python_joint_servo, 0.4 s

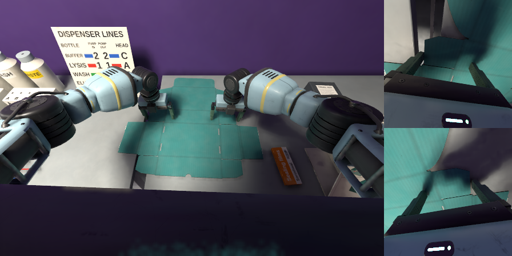R joints 89 13 -90 51 79 -73 40, 601 -130 14, 1 3 -100, -1 -100 -3, 110. L joints 88 19 -87 54 80 -73 34, 598 165 15, 0 -9 -100, -2 -100 9, 110. Torso joints 464. Base. Head 2 56. Camera 146 2 591, 56 2 -83, 4 -100 0
right.servo_j([1.561, 0.233, -1.579, 0.887, 1.386, -1.268, 0.691])
right.gripper.move(0.110)
left.servo_j([1.529, 0.339, -1.510, 0.949, 1.394, -1.268, 0.596])
left.gripper.move(0.110)
torso.move(0.464)
base.move(0.000, 0.000, 0.000)
head.move(0.036, 0.972)

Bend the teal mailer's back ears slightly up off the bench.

right.servo_j([1.573, 0.190, -1.595, 0.873, 1.369, -1.286, 0.719])
left.servo_j([1.570, 0.304, -1.584, 0.952, 1.376, -1.290, 0.663])
base.move(0.000, 0.000, 0.001)
